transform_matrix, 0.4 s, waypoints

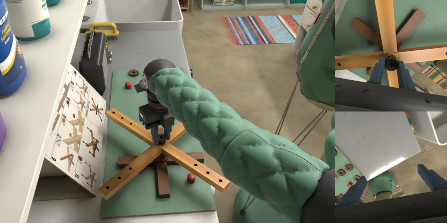R 733 -331 270, 0 0 -100, 0 -100 0, 110. L 562 405 121, 0 0 -100, -73 -68 0, 27. Camera 399 1017 769, 17 -73 -66, -97 -24 1
right matrix: 1.000 0.000 -0.002 0.733 0.000 -1.000 -0.003 -0.331 -0.002 0.003 -1.000 0.270; gripper: 0.110
left matrix: 0.684 -0.729 0.000 0.562 -0.729 -0.684 0.002 0.405 -0.002 -0.001 -1.000 0.121; gripper: 0.027

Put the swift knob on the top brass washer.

right matrix: 1.000 -0.001 -0.001 0.733 -0.001 -1.000 -0.001 -0.331 -0.001 0.001 -1.000 0.271
left matrix: -0.105 -0.994 0.000 0.562 -0.994 0.105 0.002 0.404 -0.002 0.000 -1.000 0.118; gripper: 0.000
